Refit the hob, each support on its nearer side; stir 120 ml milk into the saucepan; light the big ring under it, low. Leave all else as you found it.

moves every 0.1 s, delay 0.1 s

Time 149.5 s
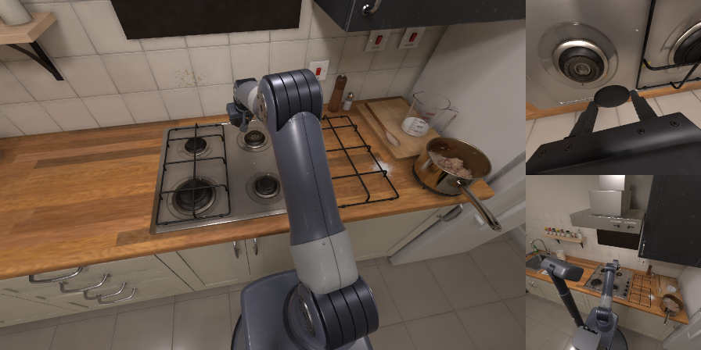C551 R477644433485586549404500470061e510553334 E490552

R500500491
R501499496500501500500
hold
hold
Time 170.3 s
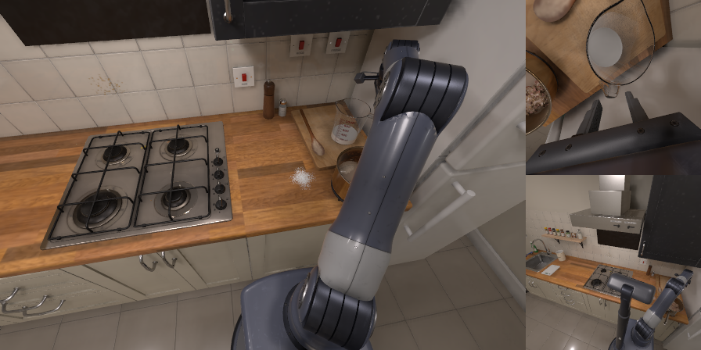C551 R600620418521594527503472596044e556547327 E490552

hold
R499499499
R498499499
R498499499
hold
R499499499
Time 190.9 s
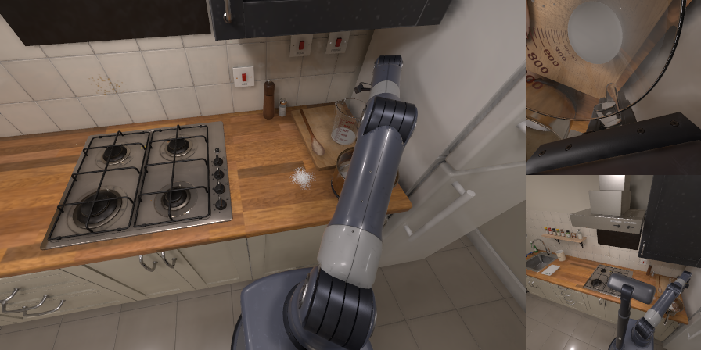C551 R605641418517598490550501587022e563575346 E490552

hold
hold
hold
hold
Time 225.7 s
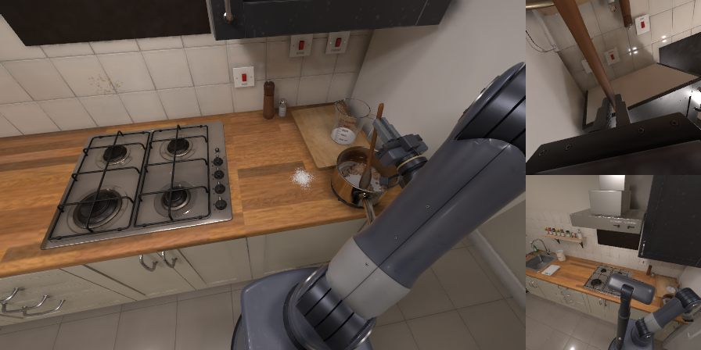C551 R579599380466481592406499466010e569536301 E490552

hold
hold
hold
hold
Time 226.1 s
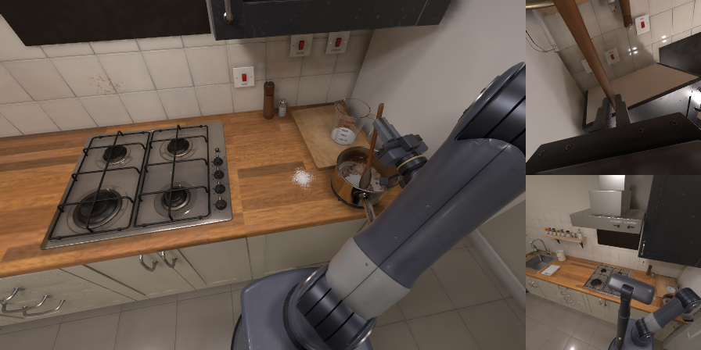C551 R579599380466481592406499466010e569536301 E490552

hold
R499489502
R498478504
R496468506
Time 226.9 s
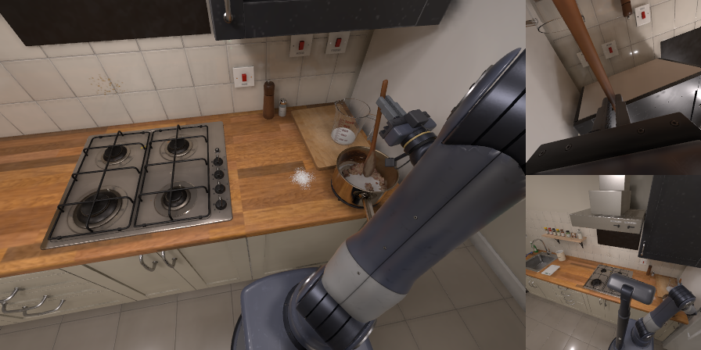C551 R576584389467488594406500467010e555529294 E490552

R478509552481505494500
R477512552480505494500
R477514552479505494500
R478517551479505494500
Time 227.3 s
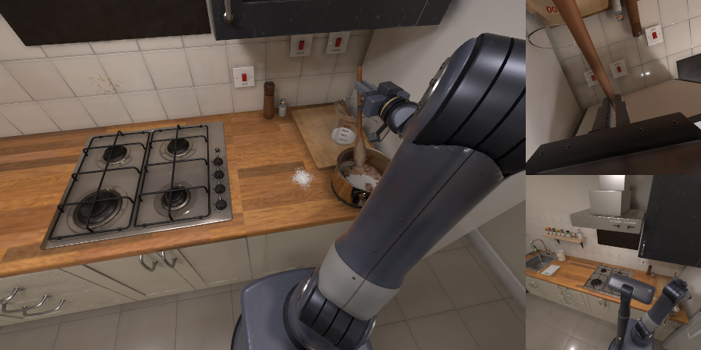C551 R566588411473518595404499473010e548529298 E490552

R479520549479505495500
R480525546481505496500
R482529542483505496500
R484535538483504496500
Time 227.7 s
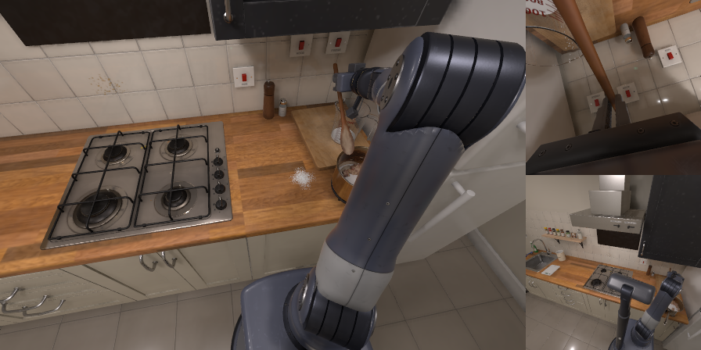C551 R557597432482547587402499480010e545534312 E490552

R484542536483503497500
R487548533484502498500
R489551529485501497500
R491553526485500497500
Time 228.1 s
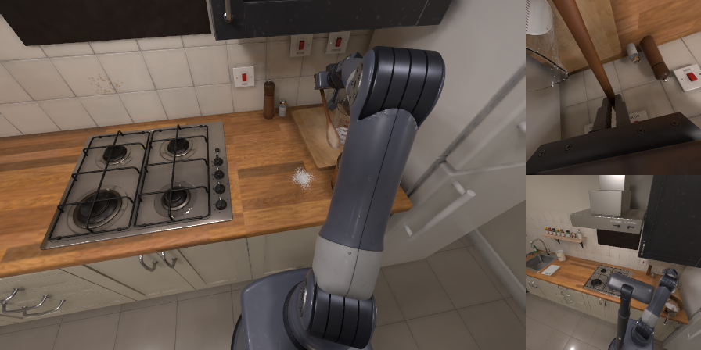C551 R551616448488568573401499484010e544547331 E490552

R492553524485500498500
R493548521487500498500
R494541517490500498500
R495535514491499498500
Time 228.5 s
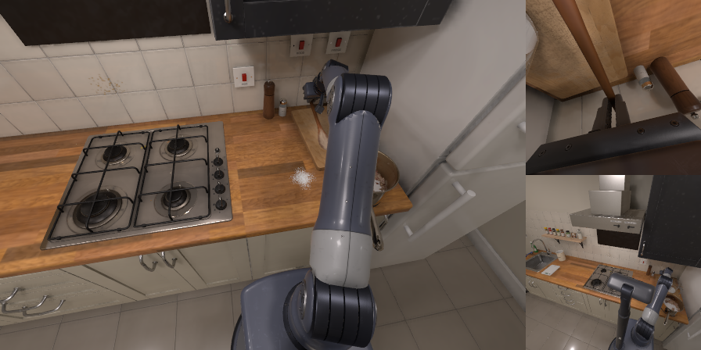C551 R547639458490582557401500483010e542567347 E490552

R497527511493499499500
R498522508495500499500
R498520506496500499500
R498518503
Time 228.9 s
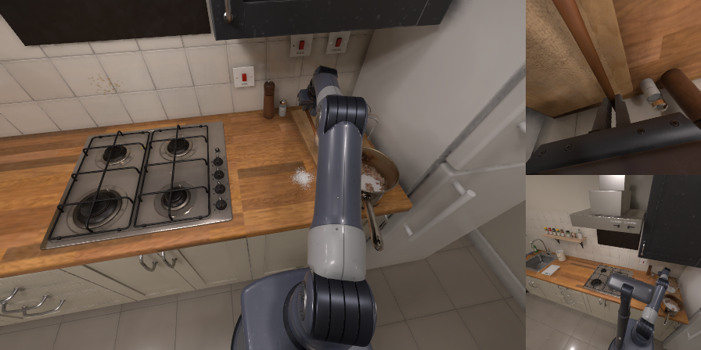C551 R546651463492588548401500483010e542582355 E490552

R499517500499500500500
R500514499
R500510499
R500505499
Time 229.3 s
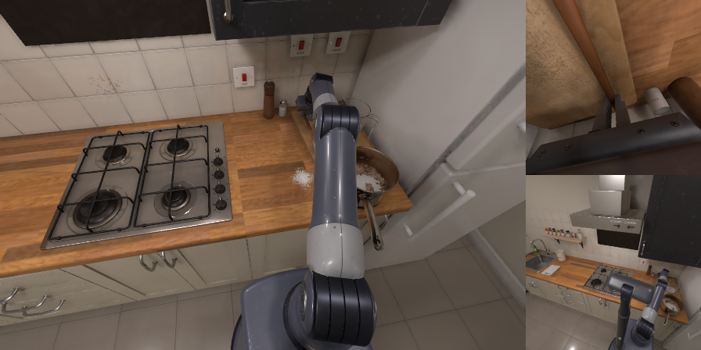C551 R546658464492588546401500483010e542586356 E490552

hold
hold
hold
hold
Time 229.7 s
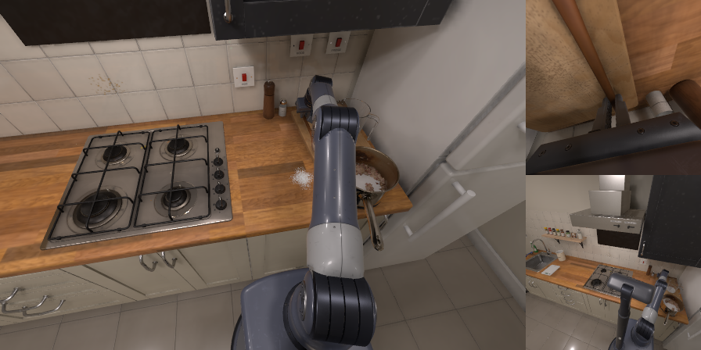C551 R546659464492588546401500483010e542586356 E490552

hold
R500499498
hold
hold
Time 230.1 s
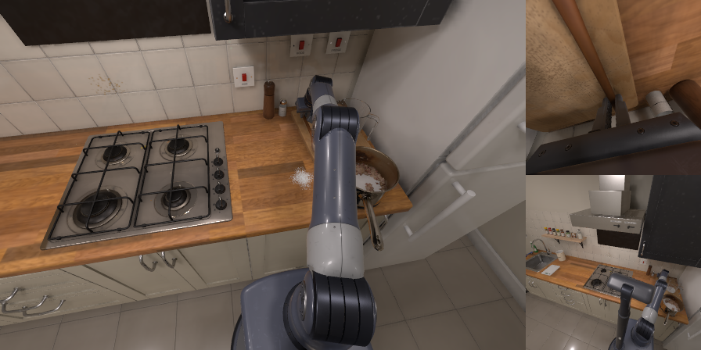C551 R546659464492588546401500483010e542586356 E490552

R501499499
R501499499500500500526
hold
hold
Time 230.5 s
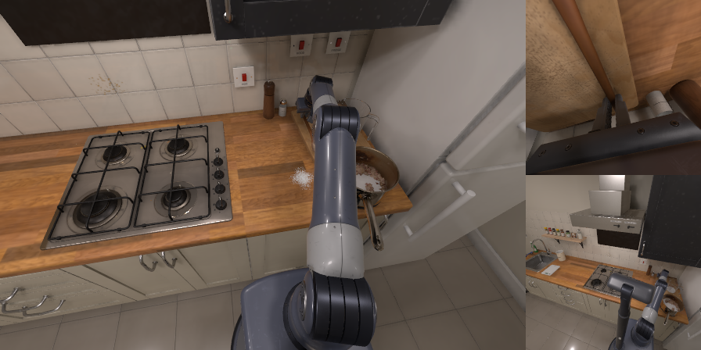C551 R546659464492588546401500483018e542586356 E490552

hold
hold
hold
hold
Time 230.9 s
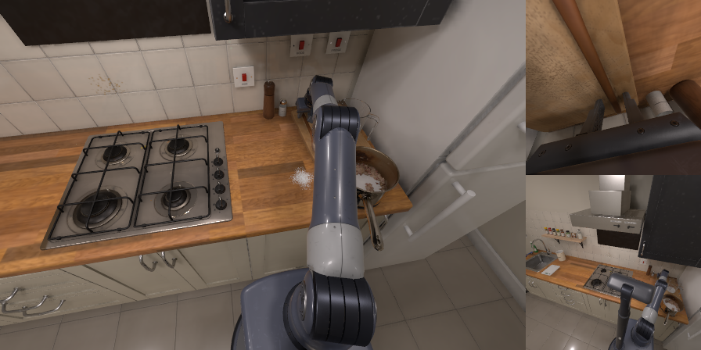C551 R546659464492588546401500483036e542586356 E490552

hold
hold
R500487499
R500477498500501500514
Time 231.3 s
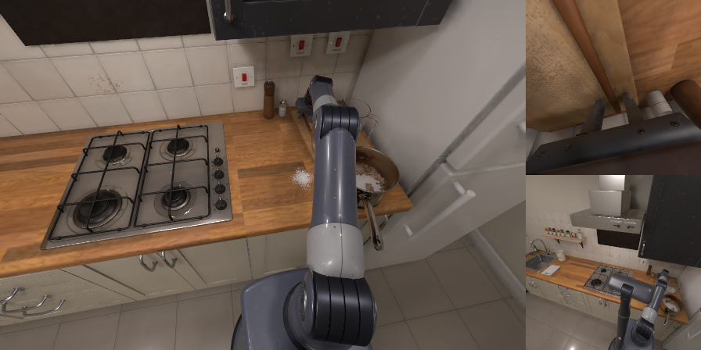C551 R546659464492588546401500483036e542585356 E490552

R501476490498507500500
R503483481496514500500
R505485473494521500500
R506487467492526501500
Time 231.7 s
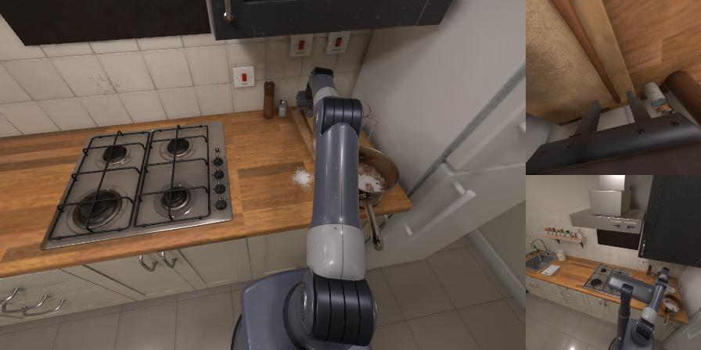C551 R547650458499590543400499498050e540574351 E490552

R506488463492529501500
R506488461492530502500
R507487460492531503500
R508488460492530504500
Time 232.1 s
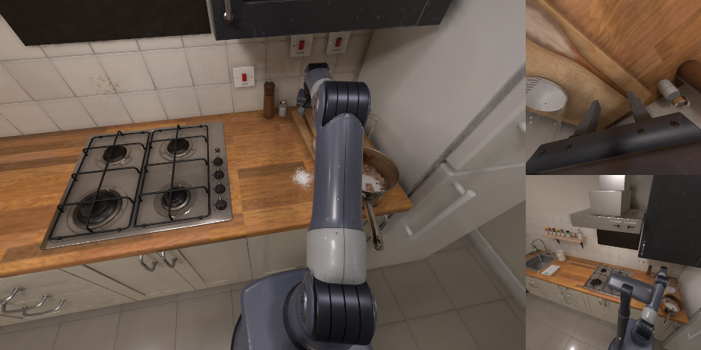C551 R550645442513595529409499541050e537562345 E490552

R508489460492530506500
R508489460493530507500
R508490460494530507500
R508490460494531507500
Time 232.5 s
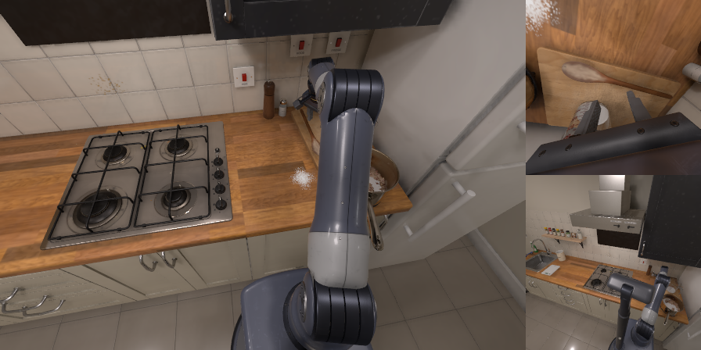C551 R553640425514598513437499578050e539553338 E490552

R508490461495530508500
R508490461496530508500
R508490461497530509500
R508490461499530509500
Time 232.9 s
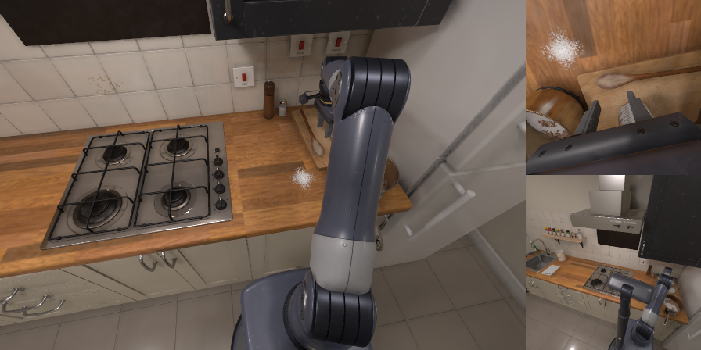C551 R556636408505600501479500598050e542545329 E490552

R508491462500529509500
R508491463500530509500
R508492463501530508500
R509493464503530508500
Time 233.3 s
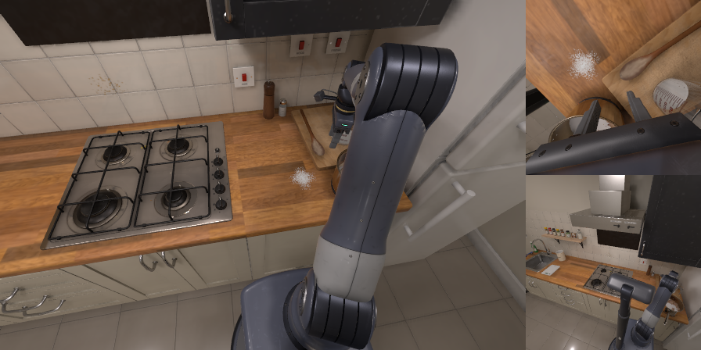C551 R559633393493600502520500598050e545538319 E490552

R510493463504530508500
R510494464504529508500
R510496464505530507500
R512497464506530506500
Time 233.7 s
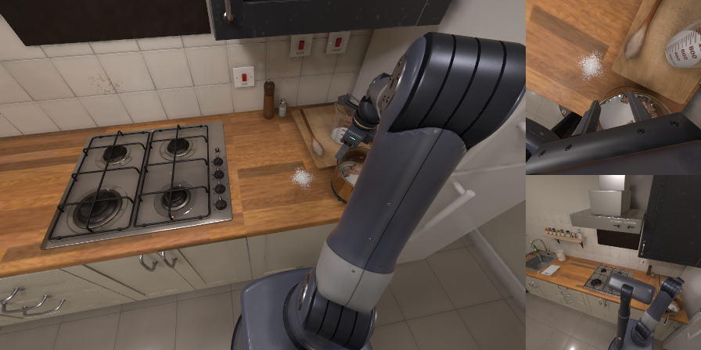C551 R564630376483597515566500575050e546529299 E490552

R513498463506530505500
R513499465507529504500
R513500464508530504500
R514501464508529503500
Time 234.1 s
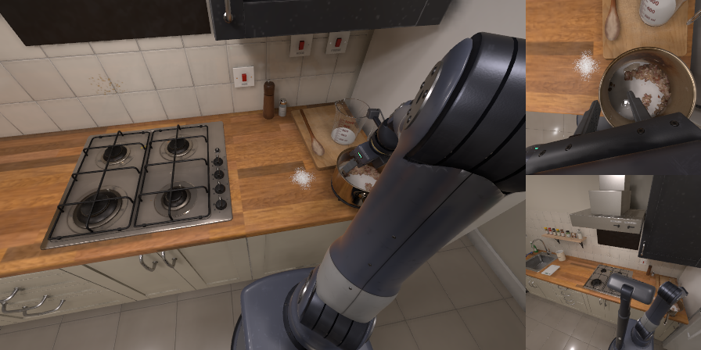C551 R569630360487594532593500538050e541524283 E490552

R514502466507528501500
R513502470506526500500
R511502474506522500500
R510502478505517500500
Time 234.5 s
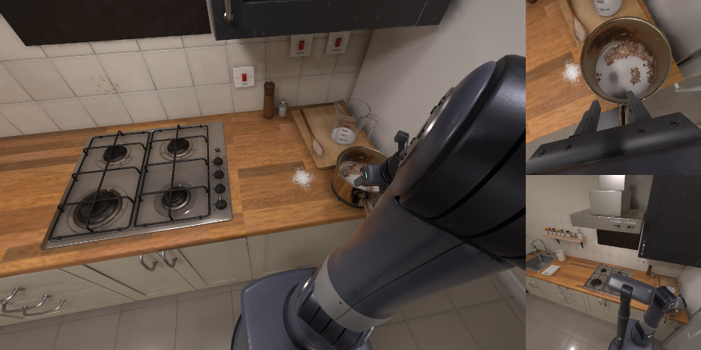C551 R575631346501589546600500497050e533523271 E490552

R507502485503512499500
R505502490502508499500
R502501495501504500500
hold
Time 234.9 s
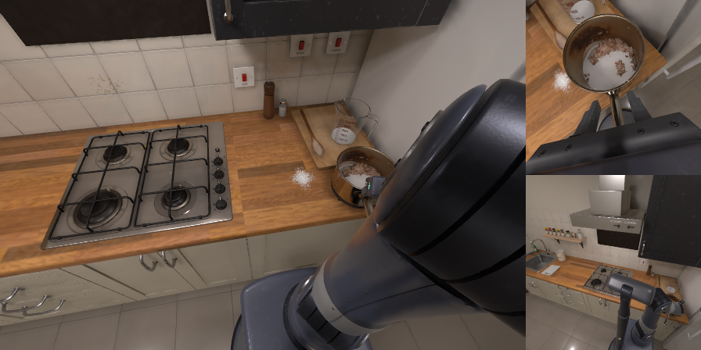C551 R578632340509587549598500481050e530523268 E490552

hold
hold
hold
R500500501
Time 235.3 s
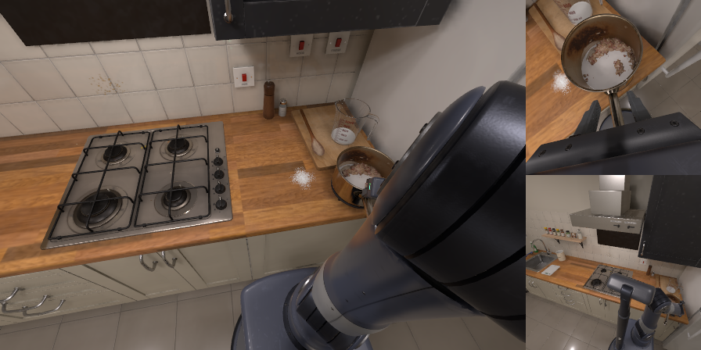C551 R578632340510587549598501480050e530523268 E490552

hold
R500501501
hold
hold
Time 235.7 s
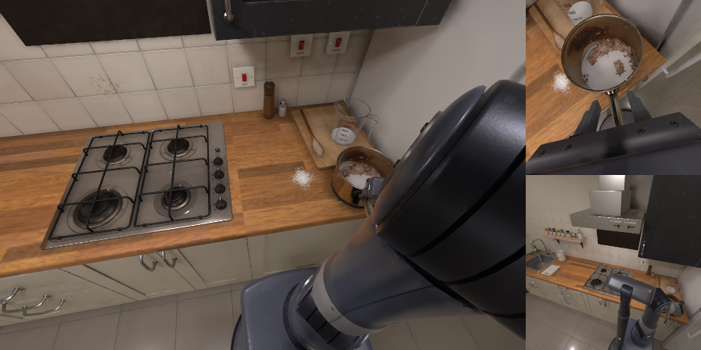C551 R578632340509587549598501480050e530523268 E490552

hold
hold
hold
hold
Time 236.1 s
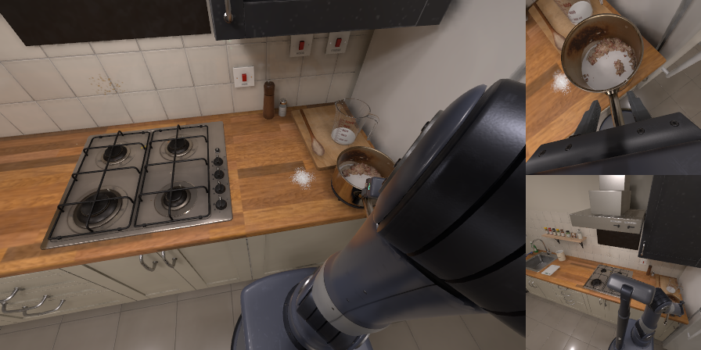C551 R578632340509587549598501480050e530523268 E490552

hold
hold
hold
hold
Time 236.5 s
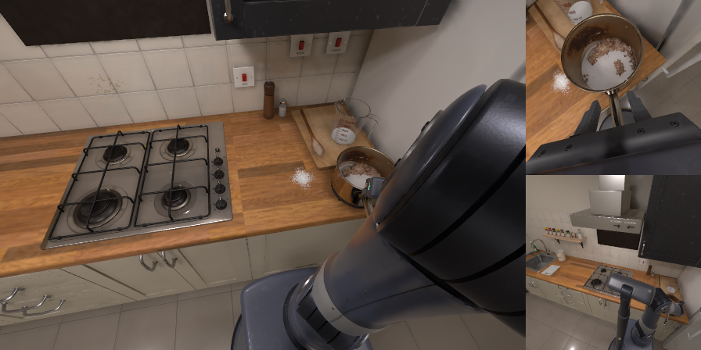C551 R578632340510587549598501480050e530523268 E490552

R500509500
R499519501500499500500
R499523501500498500500
R499521500500498500500
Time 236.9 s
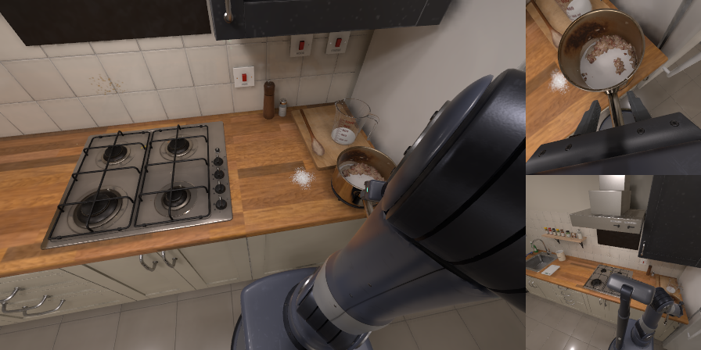C551 R577637340509587549598501481050e536523273 E490552

R499517500
R500515500
R500514500
R500512500
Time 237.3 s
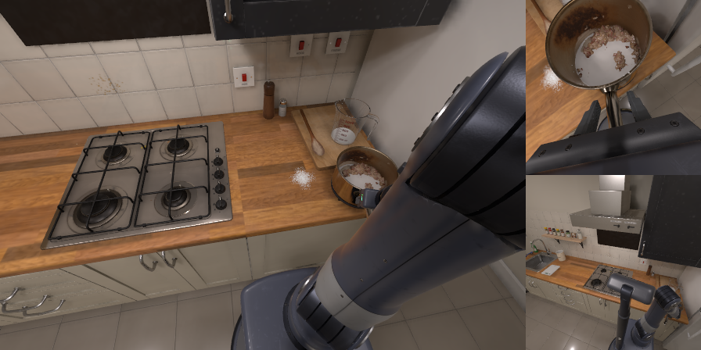C551 R577645340508587549598501482050e542524280 E490552

R500507500
R500503500
hold
hold
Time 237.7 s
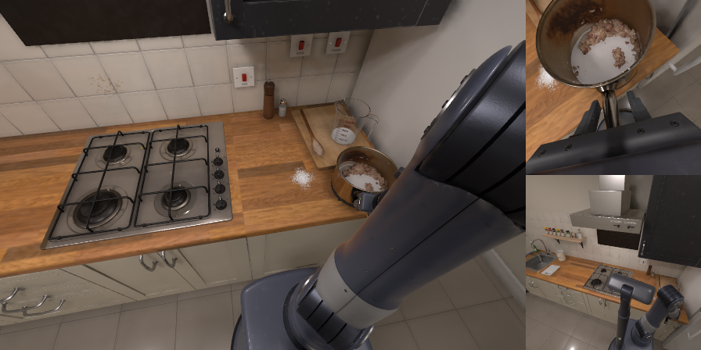C551 R577648340508587549598501482050e544524281 E490552

hold
R500500500500500500460
R500500500501500500460
R500499501501500500460
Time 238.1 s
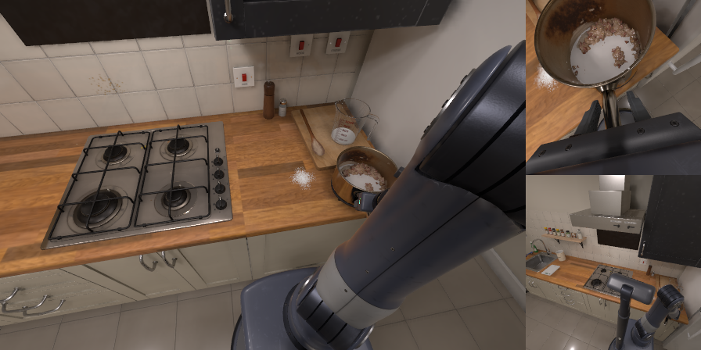C551 R577648340508587548598500482040e544524282 E490552

R500499501501500500464
hold
hold
hold
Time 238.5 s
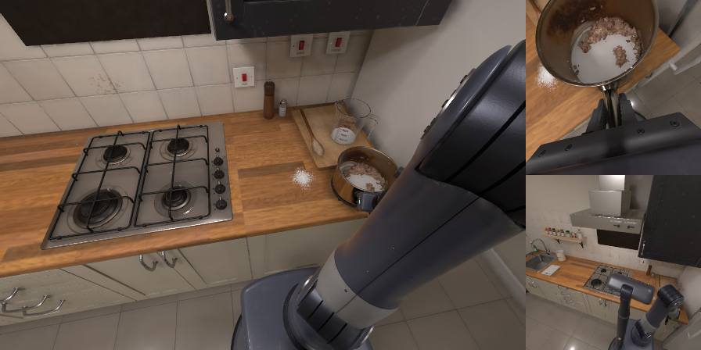C551 R577648340508587548598501482024e544524282 E490552

hold
hold
R501488501502500499500
R500477502503500499500
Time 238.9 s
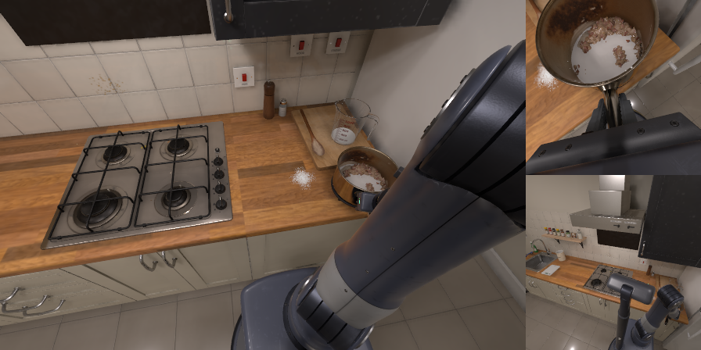C551 R577648340508587548598501483024e544524282 E490552

R494469505506498499500
R485461509508494499500
R469468513507489499500
R456478517506486499500
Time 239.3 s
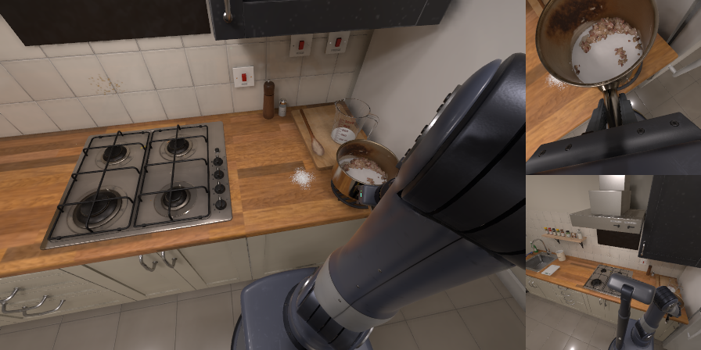C551 R573637342505587549599501489024e533523270 E490552

R449484516504485500500
R447485515504485500500
R445486512505485500500
R446488509505485501500
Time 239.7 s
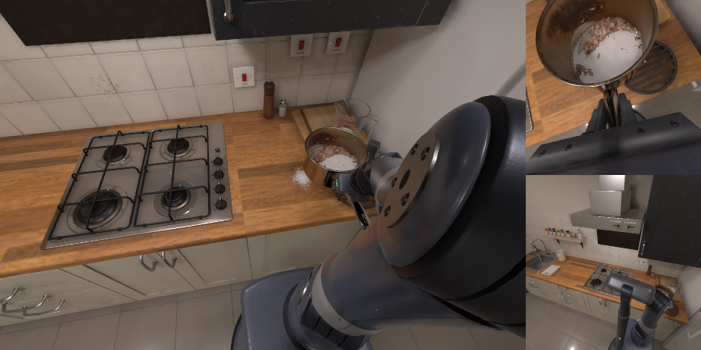C551 R551632348494587549599500512024e530523263 E490552

R445491506504486501500
R445492505504487501500
R445492503504488502500
R444492502505488502500
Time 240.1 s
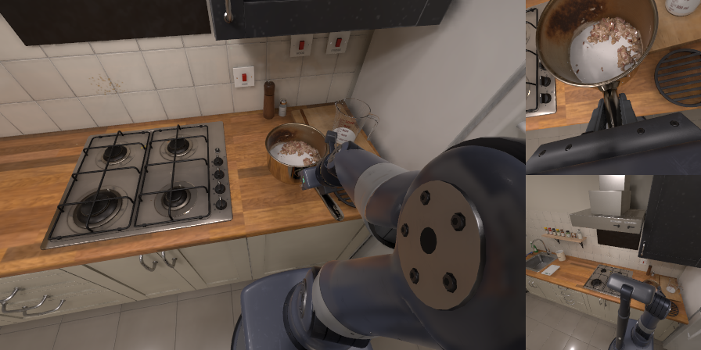C551 R527631350483587546594500534024e533523261 E490552

R444494501505488502500
R445494500505488503500
R445495500504488503500
R445495499504488502500
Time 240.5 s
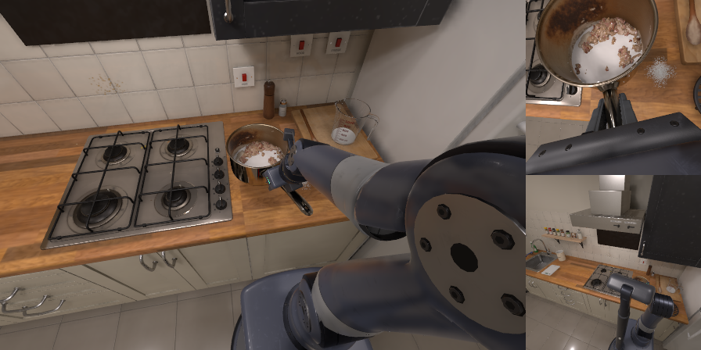C551 R504630350474587542586501551024e534523266 E490552

R444495498504489503500
R443495498504488504500
R446496498504488503500
R446496498504489503500
